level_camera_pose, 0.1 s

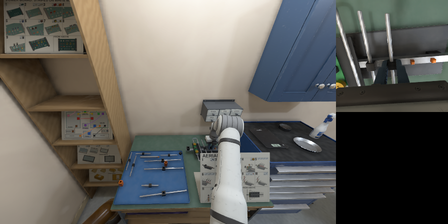R 363 752 670, 0 100 1, 100 0 2, 17. Base. Camera 1619, 0 51 86, 100 0 0
R591688418500600501600500502017 B500500500

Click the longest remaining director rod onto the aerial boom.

R591689417500600501600500502000
